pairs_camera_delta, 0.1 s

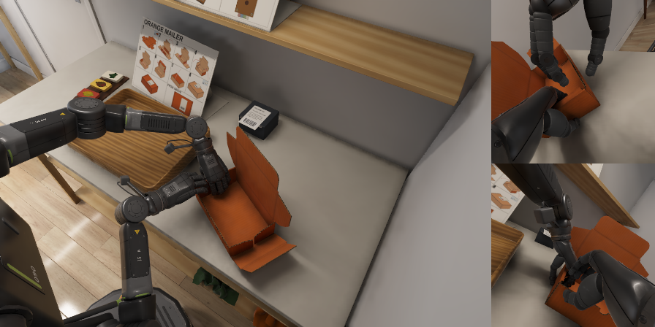R -160 76 959, 34 19 92, 70 -71 -11, 31, tips 15 23 124, 21 70 125, 4 70 125, -13 71 122, -27 72 109. L -114 82 1053, 0 62 78, -52 -67 53, 9, tips 15 -41 123, 21 -65 125, 4 -66 125, -13 -66 121, -28 -65 109. Base. Camera 894, 1 -62 -78

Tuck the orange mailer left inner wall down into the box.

R: position x=-2 y=-3 z=+11 rotation rx=-0.1 ry=-0.2 rz=-0.1 grip=+1 thumb thumb_x=+0 thumb_y=+1 thumb_z=+0 index index_x=+0 index_y=+0 index_z=+0 ring ring_x=+0 ring_y=+0 ring_z=+0 | L: position x=+0 y=+1 z=+1 rotation rx=+0.2 ry=-0.1 rz=+0.0 grip=-9 thumb thumb_x=+0 thumb_y=-5 thumb_z=-2 index index_x=+0 index_y=+2 index_z=+0 middle middle_x=+0 middle_y=+2 middle_z=-1 ring ring_x=+0 ring_y=+1 ring_z=+0 little little_x=+1 little_y=+0 little_z=+0 | base forward=+0 left=+0 turn_left=+0.0
